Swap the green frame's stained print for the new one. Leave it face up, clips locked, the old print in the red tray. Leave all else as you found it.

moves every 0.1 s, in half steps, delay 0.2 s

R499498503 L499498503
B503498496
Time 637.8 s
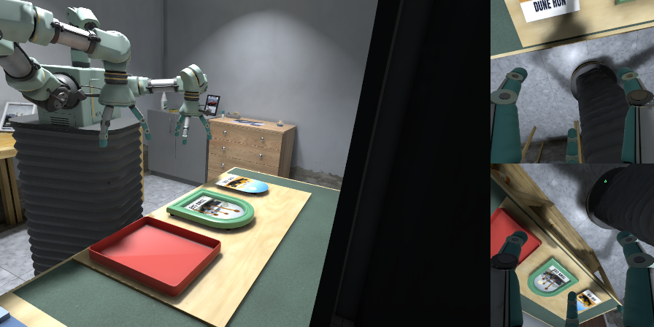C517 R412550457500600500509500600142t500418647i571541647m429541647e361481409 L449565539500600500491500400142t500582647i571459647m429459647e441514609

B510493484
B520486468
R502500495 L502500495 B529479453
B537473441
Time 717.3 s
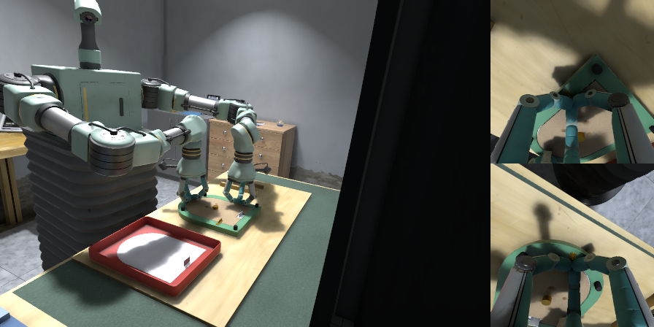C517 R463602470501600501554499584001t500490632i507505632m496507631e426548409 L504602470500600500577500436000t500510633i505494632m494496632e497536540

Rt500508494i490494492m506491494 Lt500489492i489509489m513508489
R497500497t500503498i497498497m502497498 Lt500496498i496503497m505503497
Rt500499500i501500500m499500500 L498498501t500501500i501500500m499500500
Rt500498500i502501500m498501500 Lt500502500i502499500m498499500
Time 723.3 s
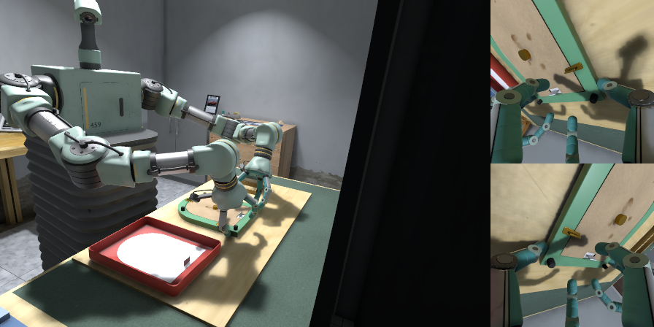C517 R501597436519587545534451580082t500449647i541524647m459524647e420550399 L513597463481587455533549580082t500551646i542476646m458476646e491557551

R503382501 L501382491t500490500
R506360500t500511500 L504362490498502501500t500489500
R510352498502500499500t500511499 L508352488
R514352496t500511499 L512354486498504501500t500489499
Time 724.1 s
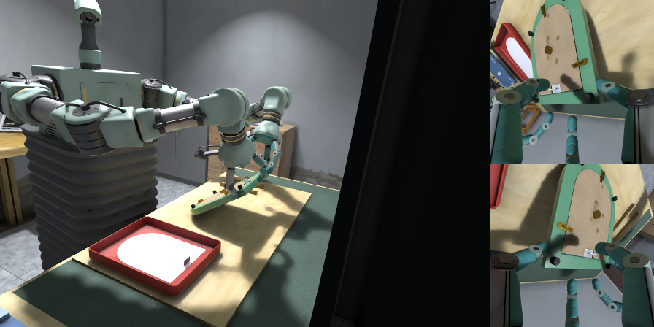C517 R505563434519587545535451580081t500450647i541524647m459524647e424528400 L517563461480587455534549580080t500549647i542476646m458476646e497536546

R508414499496500484500 L505414487491504484500
R501430502489500470500 L500430489486504471500t500488498
R496444506483500459500 L492446492480502458500
R489460509478500448500 L488460497475502450500e496532541
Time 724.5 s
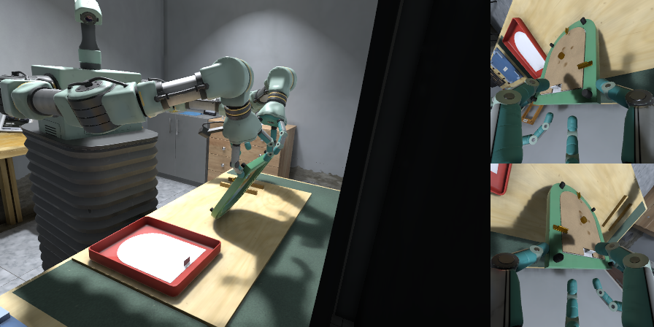C517 R507550432525587542533451581080t500452646i541524647m459524647e424519400 L520550460485587453538549578080t500549647i542476646m458476646e497528544

R485472511476500443500t500511499e455556441 L482474499472502444500t500489499e498532531
R484482513478498442500 L481484501472502444500e491554550
R480490515479498446500 L477492503474502448500e489552550
R465498521485498459500 L463500509479502461500
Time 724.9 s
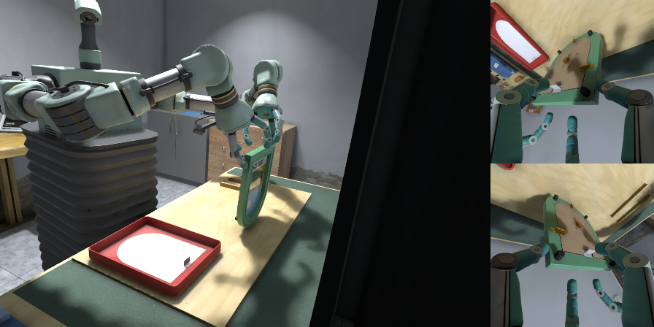C517 R507546432548582531521455587080t500452646i541524647m459524647e417526391 L519545460508582443552546572079t500548646i542476646m458476646e496532551

R450506530489498470500 L444506517485502474500
R431506538 L426506525489502485500
R418504543 L414506532495502493500t500490499
R407506548503498503500 L403508537499502503500
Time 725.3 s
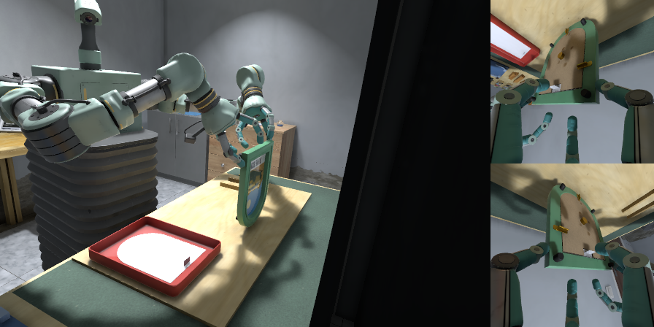C517 R501546434562574525513458590080t500452646i541524647m459524647e411533384 L514546462521574436559542569079t500548647i542476646m458476646e494539560

R403510552507498512500 L397512539505502513500
R399522554512498523500 L393522541510502524500
R399534554515498531500 L393534541513502531500
R402550550518498533500 L397550539515502535500
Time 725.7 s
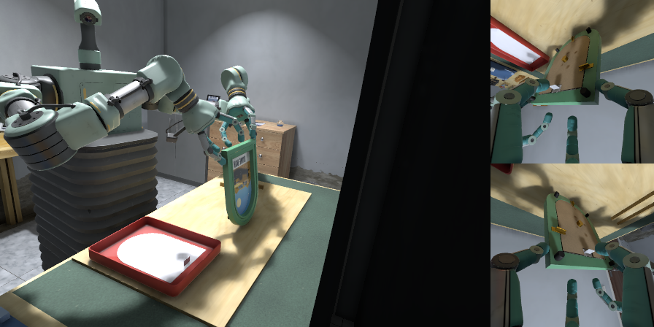C517 R487548441560576526515457589080t500452647i541524647m459524647e408535381 L500548469519576437558543569079t500548647i542476646m458476646e493540565

R407562548519498535500 L403562537516502537500
R415576545519498535500 L409576532514502538500
R422582542519498535500 L417584529514502538500t500491499
R429592539518498533500 L425594527513502536500
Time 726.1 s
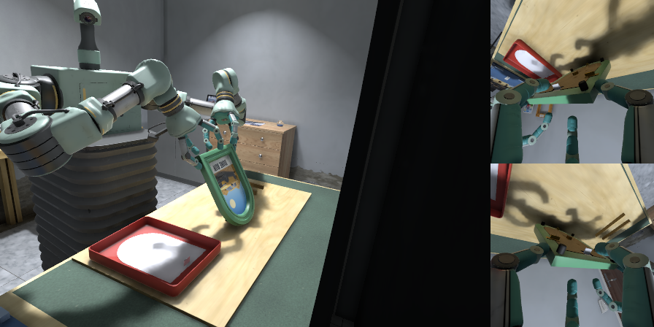C517 R473557448545583533523453585080t500452646i541524647m459524647e406540380 L486557475505583444549547573079t500548647i542476646m458476646e491543568

R437600535518498532500 L434600524514502533500
R447608529517498530500 L445606519513502531500
R458610524515498526500 L455610512512502528500
R469608520513498521500 L466608508508502523500t500489499
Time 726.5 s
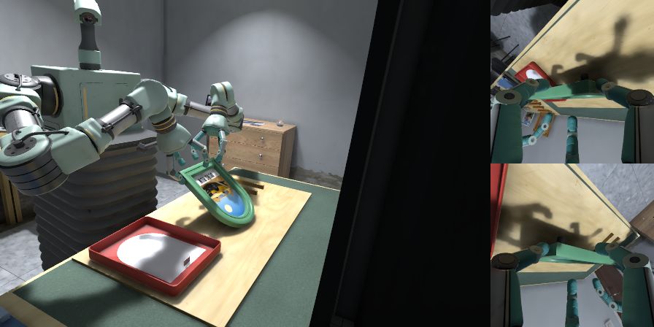C517 R463572452531586540531451581080t500452646i541524647m459524647e403550381 L475572480490586451541549577080t500549646i542476646m458476646e488551572

R478600516511498515500 L474602505505502517500
R486584513507498510500 L481586501503502512500
R489568509 L485568500
R494548507 L490548496
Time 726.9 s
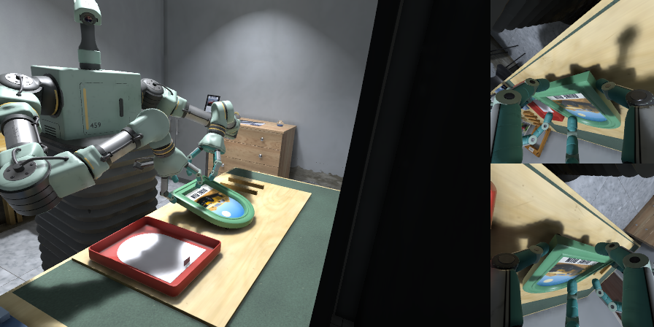C517 R458588454521587545536451579080t500452647i541524647m459524647e398561382 L471588482480587455536549579080t500549646i542476646m458476646e484559575

R495536504 L492534497
R494520496 L497520503
R490508487 L501508513t500488499
R488488481 L505488517
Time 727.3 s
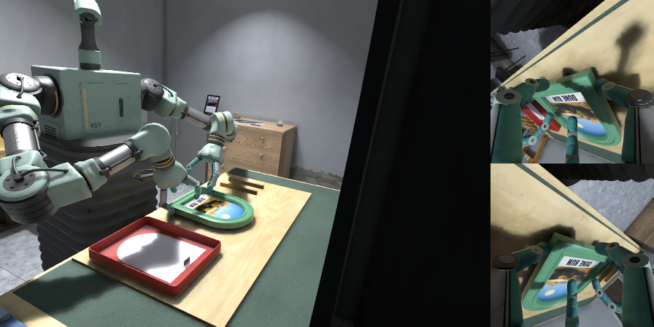C517 R458595455520587545536451579079t500453646i541524647m459524647e396565383 L471595482479587455536549579080t500548647i542476646m458476646e482563576

R488468481 L506468519
R490436482t500504500 L505434517t500495499
R492410486t500498501 L504408514t500501500
R493398490t500492501 L502398510t500508501
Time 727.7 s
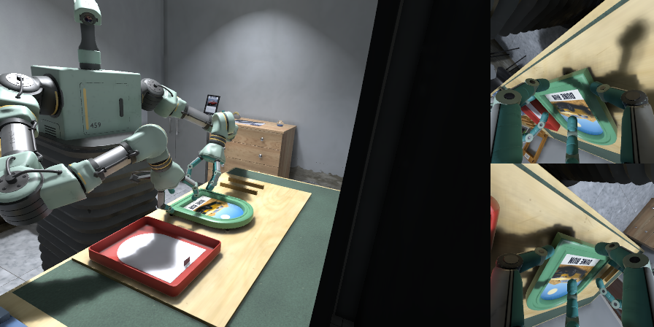C517 R457593452520587546536450579073t500461646i541524647m459524647e395565381 L472593485479587455536550579073t500538646i542476646m458476646e481562578

R494404492t500492501 L501404508t500509501
R494432496t500494500 L500432504
R495460498 Lt500503500
hold
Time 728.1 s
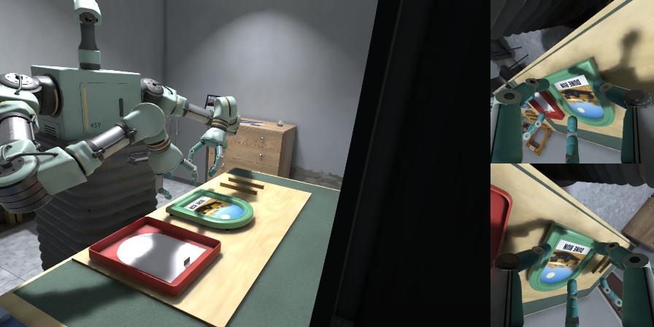C517 R456578450520587546536450579079t500453647i541524647m459524647e398555379 L473578486479587455536550579079t500546647i542476646m458476646e485554578

R497492499 Lt500501500
hold
hold
R495490489496500502500t500496500i504502500m496502500 L504490509506500498500t500504500i503498500m497498500
R490482476491500504500t500488500i511506500m489506500 L511482521511500495500t500513500i511493500m489494500
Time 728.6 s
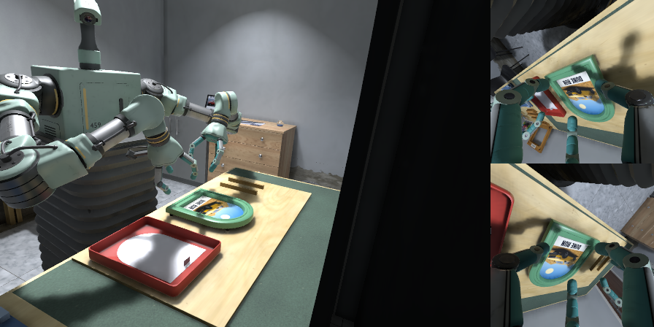C517 R456576450520587546536450579080t500452647i541524647m459524647e398554379 L473576486479587455536550579079t500548647i542476646m458476646e485553577

R485466454480500509500t500480500i517510500m483510500 L523466540519500490500t500520500i517490500m483490500
R480454437471500512500t500476500i521512500m479513500 L534454555527500486500t500524500i521487500m478487500
R476444423466500517500t500480500i520511499m480512499 L541444565534500483500t500520500i516491501m484490501
R473440416462500518500t500489500i513507499 L545440570538500482500t500512500i513493499m488493499
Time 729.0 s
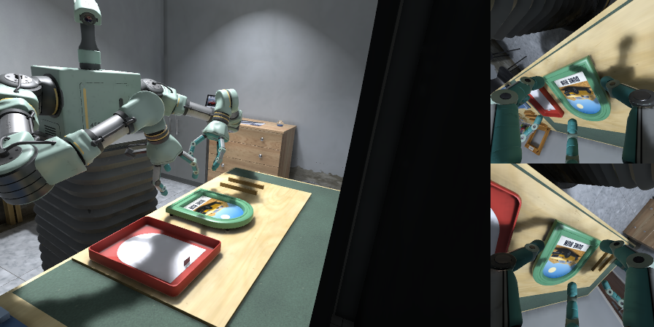C517 R455573446518590541537456582111t500436647i555532647m445531648e398547376 L475573490481590460537544582111t500564647i555468647m445469647e487547578

R472440414462500518500t500495500 L546438574540500481500t500505500
R472440414462500518500t500495499 L546438574540498481500t500503499
R473440416462500518500t500497499 L544440573539498484500t500501500i501499500
R474444422463502516500t500499500 L541444567535498485500
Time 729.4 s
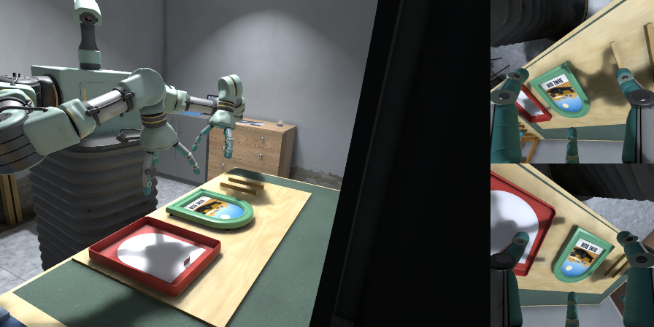C517 R451566435511596525540473588142t500420647i571541646m429541646e398533374 L482566500489596475540527587142t500581647i570460647m430460647e488537578

R478454438471500512500t500501500 L532454554529500488500
R483466455478500509500 L523466540522500491500
R490478472 L512480523
R494488485
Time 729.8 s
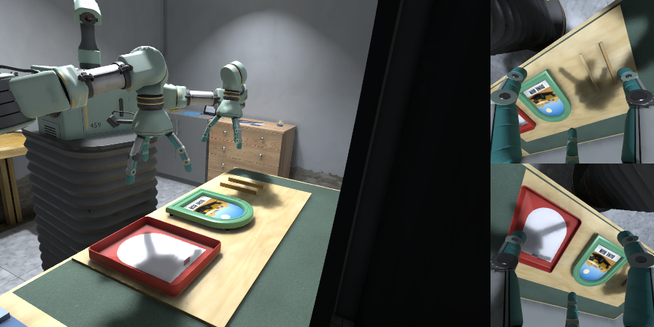C517 R447558421502600505541495591142t500418646i571541646m429541646e396515372 L489558512498600495541505591142t500582647i571459647m430459646e489523579

L500494504
hold
hold
hold
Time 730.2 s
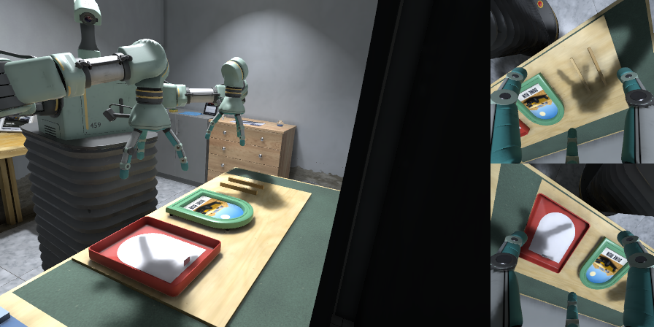C517 R447556419500600501541500591142t500418646i571541646m429541646e396513373 L491556514499600500541501591142t500582647i571459647m430459646e489521580

hold
hold
hold
hold
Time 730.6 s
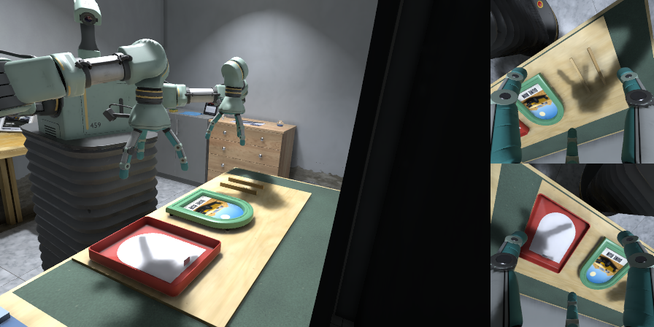C517 R447556419500600501541500591142t500418646i571541646m429541646e396513373 L491556514499600500541501591142t500582647i571459647m430459646e488521580

hold
hold
